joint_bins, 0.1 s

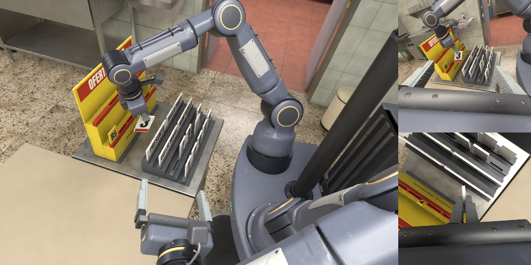R joints -11 43 15 75 -35 90 8, 495 -130 221, -19 -23 -96, -46 88 -12, 4. L joints 40 -2 3 117 55 93 31, 336 211 367, 25 -95 -19, -92 -16 -37, 110. Torso joints 542. Base. Camera 287 468 829, 3 -68 -73, -99 -13 8

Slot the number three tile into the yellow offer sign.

126 135 129 120 118 135 105 1 128 128 128 128 128 128 128 255 128 128 128 128
